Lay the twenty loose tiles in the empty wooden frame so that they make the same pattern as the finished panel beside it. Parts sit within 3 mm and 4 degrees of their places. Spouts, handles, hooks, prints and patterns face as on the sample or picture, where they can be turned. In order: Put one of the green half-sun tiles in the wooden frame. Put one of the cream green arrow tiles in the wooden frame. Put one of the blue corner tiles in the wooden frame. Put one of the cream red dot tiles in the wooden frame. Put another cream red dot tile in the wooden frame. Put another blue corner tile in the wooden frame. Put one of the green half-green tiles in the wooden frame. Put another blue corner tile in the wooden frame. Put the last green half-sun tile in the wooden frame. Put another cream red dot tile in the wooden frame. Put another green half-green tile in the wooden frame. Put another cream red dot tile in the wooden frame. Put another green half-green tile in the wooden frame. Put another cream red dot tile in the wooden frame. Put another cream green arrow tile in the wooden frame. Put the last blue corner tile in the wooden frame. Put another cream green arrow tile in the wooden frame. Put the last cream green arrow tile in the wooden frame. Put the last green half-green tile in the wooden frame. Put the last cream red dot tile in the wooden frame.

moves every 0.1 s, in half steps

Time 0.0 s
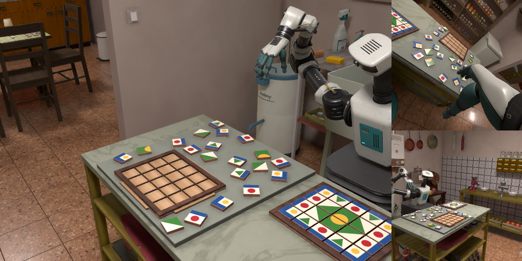C526 R572620612500600500420500440096t515488623i521606624m504606625r487607622l472604602e616628678

R504494498
R504490498e490504499
R506484499e488498501
R506474499500500502500e484490502
R506464499e477482504
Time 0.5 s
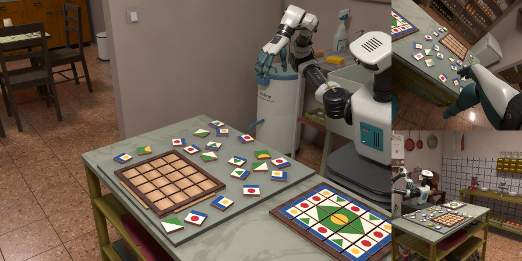C526 R572618612500600500420500439096t515488623i521606624m504606625r487607622l472604602e616626679

R506454499e470474503
R506446499e469466505
R504440498e491448507
R504434496500500500500e531422509
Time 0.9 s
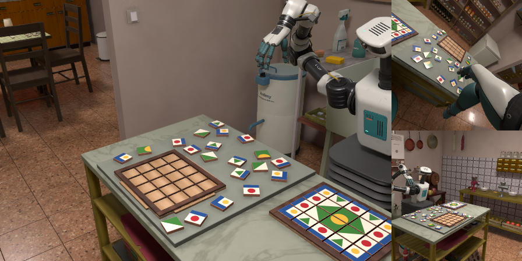C526 R572608612499600499420499439096t515488623i521606624m504606625r487607622l472604602e614617680

R504436496e527426509
R504440496e509440507
R502450496e477464506
R500452496e481464506
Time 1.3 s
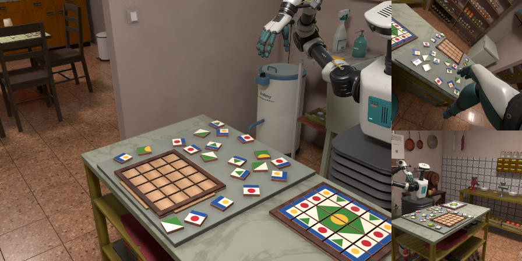C526 R573597613499600499420499440096t515488623i521606624m504606625r487607622l472604602e619603682

R501450494e493454505
R503446494e503446506
R505448494e487458505
R503450494e483460504
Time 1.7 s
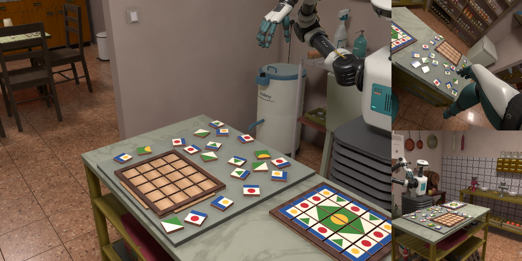C526 R573589613499600499420499440096t515488623i521606624m504606625r487607622l472604602e619592683

R500448496e495452506
R500450496e494456503
R501448494e504448504
R501450494e496454504
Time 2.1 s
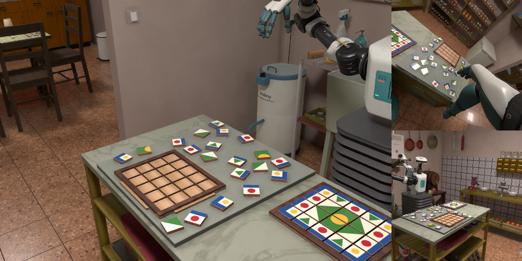C526 R573579612499600499420499439096t515488623i521606624m504606625r487607622l472604602e620581684

R501450494e502450504
R501452494e494458503
R501452494e498454504
R501452494e500452504
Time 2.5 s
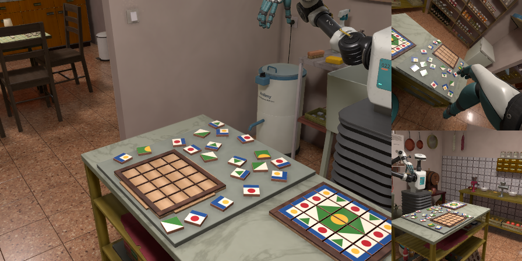C526 R572570612499600499420499439096t515488623i521606624m504606625r487607622l472604602e622570685

R501452494e504450502
R499452494e500454502
R499452494e500452502
R499454494e492460503
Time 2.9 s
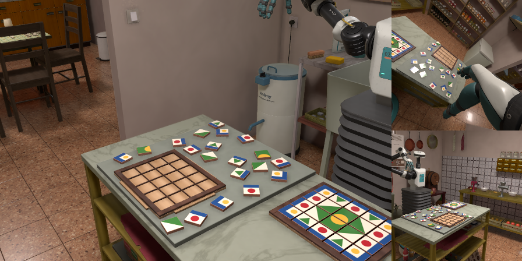C526 R572562612499600499420499439096t515488623i521606624m504606625r487607622l472604602e625559685

R501452494e498454502
R499454492e494458501
R499456494e494460501
R499460494e484472502
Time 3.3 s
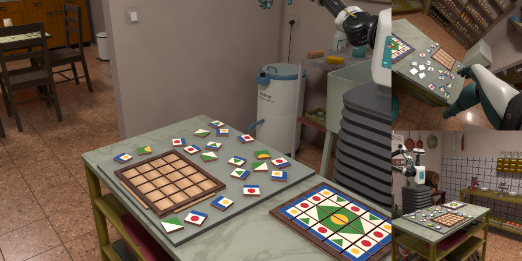C526 R572554612499600499420499439096t515488623i521606624m504606625r487607622l472604602e626549686

R499466494e460494502
R499476494502500498500e442516500
hold
hold
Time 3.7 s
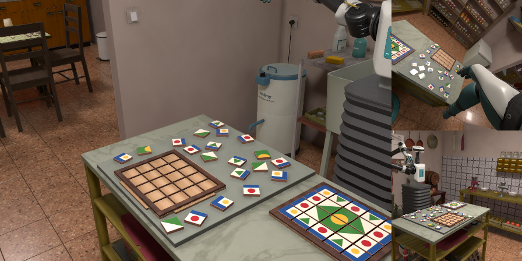C526 R572549612500600500420500440096t515488623i521606624m504606625r487607622l472604602e619548686

R501496492500500500500
hold
hold
hold
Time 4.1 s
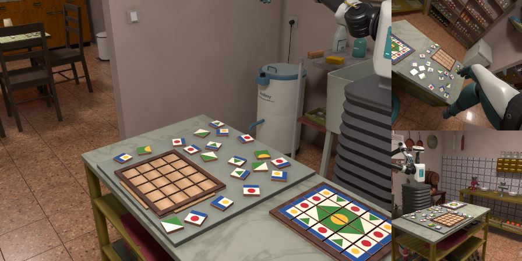C526 R572550612500600500420500440096t515488623i521606624m504606625r487607622l472604602e620547686

B500499501
B502491509
B505480520
B508468531
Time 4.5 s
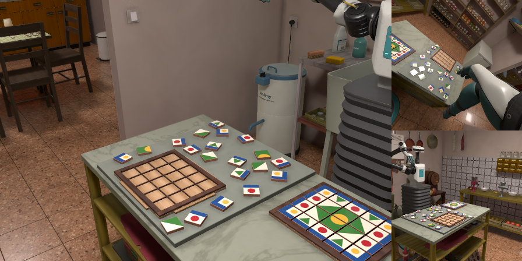C526 R570549610499600500422500437096t515488623i521606624m504606625r487607622l472604602e613548687

B510461539
B510458541
B510460539
B508468533
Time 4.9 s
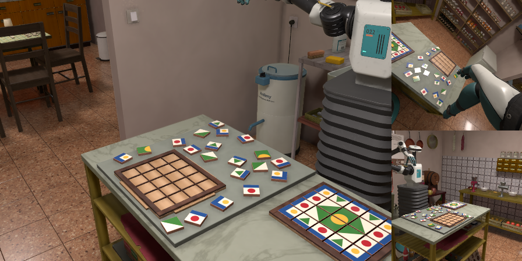C526 R551550610501600499429500430096t515488623i521606624m504606625r487607622l472604602e587548689

B505478523
B502491510
hold
hold
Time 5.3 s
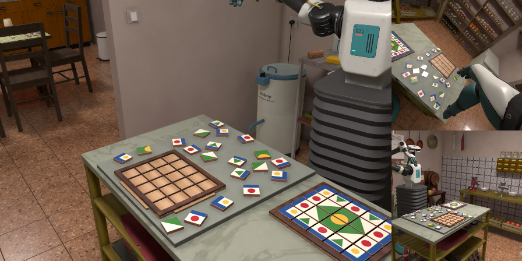C526 R545550607500600500433500426096t515488623i521606624m504606625r487607622l472604602e580546690

hold
hold
hold
hold
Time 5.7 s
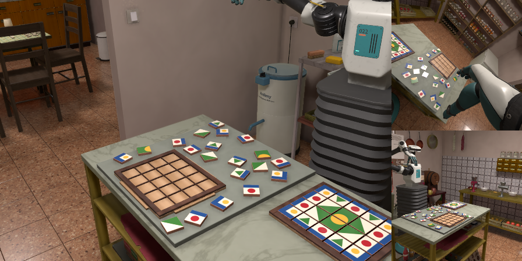C526 R545549607500600500433500426096t515488623i521606624m504606625r487607622l472604602e578548689

hold
hold
hold
hold
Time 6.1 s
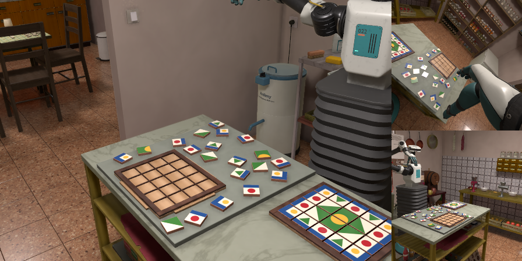C526 R545549607500600500433500426096t515488623i521606624m504606625r487607622l472604602e579547689

hold
Rr500499500
Ri501500500m501500500r500482501l500495503
Ri502500500r501452490l503467506
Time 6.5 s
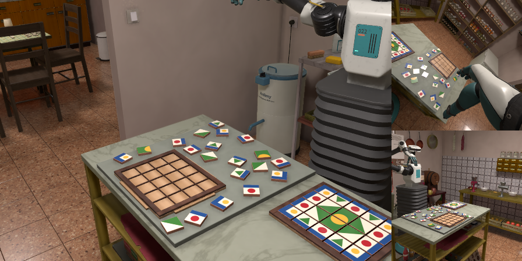C526 R545549607500600500433500426096t515488623i521606624m504606625r487601622l472603603e578547689

Ri502500500m502500500r502439461l507440489
Rr502459450l507445459
Rr501485464l502473455
Rr501498482l501496474
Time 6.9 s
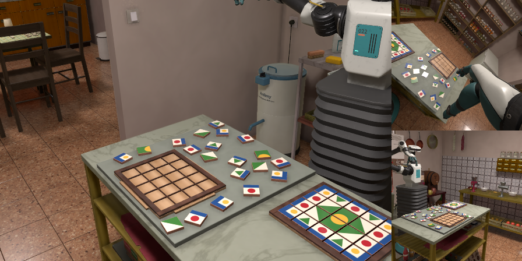C526 R545549607500600500433500426096t515488623i523606624m506606625r490541574l479538570e578547689

Rl500501491
Rr500500495l500500496
R501496492r500500498l500501497
R497500490502498500500
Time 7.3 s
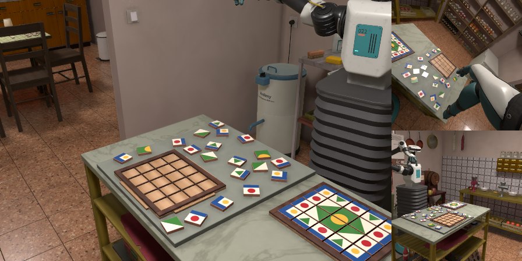C526 R545549607500600500433500426096t515488623i523606624m506606625r490540566l478539560e578547689

R494504485504494500500
R486510478504492500500
R483518472504488502500
R480526466506484503500
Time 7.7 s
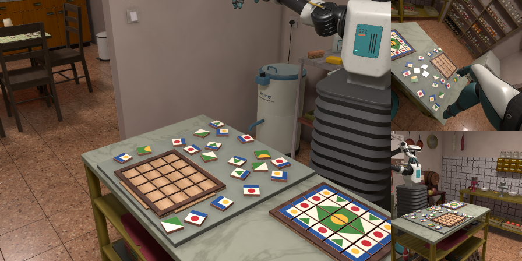C526 R543552605500600502436501423096t515488623i523606624m506606625r490540566l478539560e573550687

R474534459508482503500
R475540457508482503500
R477546451508478503500
R474554447506474503500e440558455
